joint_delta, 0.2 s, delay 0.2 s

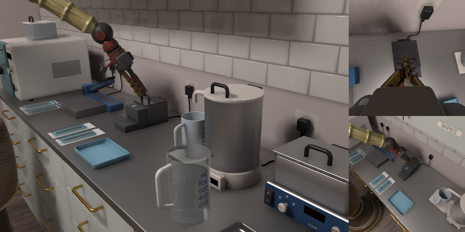R joints 76 14 30 81 9 26 -33, 232 -711 142, 18 -45 -87, -77 -62 16, 0. Torso joints 192. Camera -1098 -1046 519, 93 14 -34, 14 -99 -4

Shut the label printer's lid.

R499512508499504488496500
